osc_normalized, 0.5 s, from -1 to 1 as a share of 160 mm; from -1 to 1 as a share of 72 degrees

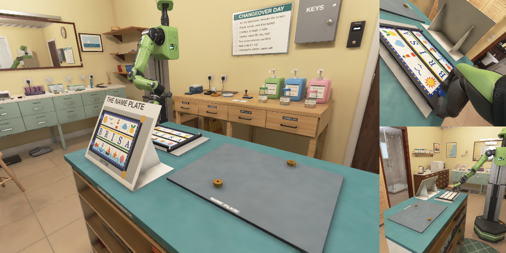R 441 -508 24, -2 -1 -100, 35 -94 0, 17, tips 17 24 106, 17 70 107, 7 43 74, -10 40 66. Base. Camera 1313 -1170 367, -63 71 -32, 75 66 -3

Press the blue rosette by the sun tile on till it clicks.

[-0.001, 0.004, 0.181, -0.027, 0.003, -0.004, 0.64, 0.000, 0.000, 0.000, 0.000, 0.000, 0.000, 0.000, 0.000, 0.008, 0.000, 0.000, 0.000, 0.000, 0.000, 0.000]
